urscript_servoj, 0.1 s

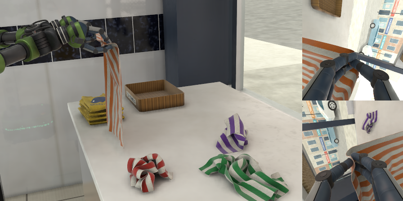R joints -46 -41 136 -108 -49 -78, 401 -132 426, 92 1 -39, -39 7 -92, 0, tips 0 -5 145, 12 5 148, -12 5 147. L joints -48 -41 136 -107 -52 -80, 399 131 425, 92 1 -39, 39 8 92, 0, tips 0 2 144, 12 1 146, -12 -4 148. Torso joints 841. Base. Camera 143 -1486 644, 28 91 -30, 95 -30 -5
servoj([-0.8050, -0.7139, 2.3763, -1.8816, -0.8500, -1.3670]) # right
rq_move(255) # right
set_thumb([0.000, -0.005, 0.145]) # right
set_index([0.012, 0.005, 0.148]) # right
set_middle([-0.012, 0.005, 0.147]) # right
servoj([-0.8444, -0.7081, 2.3747, -1.8662, -0.9024, -1.3903]) # left
rq_move(255) # left
set_thumb([0.000, 0.002, 0.144]) # left
set_index([0.012, 0.001, 0.146]) # left
set_middle([-0.012, -0.004, 0.148]) # left
set_torso([0.841])
set_base([0.000, 0.000, 0.0000])

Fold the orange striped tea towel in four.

set_thumb([0.000, 0.020, 0.130]) # right
set_index([0.012, -0.019, 0.136]) # right
set_middle([-0.012, -0.015, 0.136]) # right
set_thumb([0.000, -0.019, 0.130]) # left
set_index([0.012, 0.018, 0.136]) # left
set_middle([-0.012, 0.019, 0.136]) # left
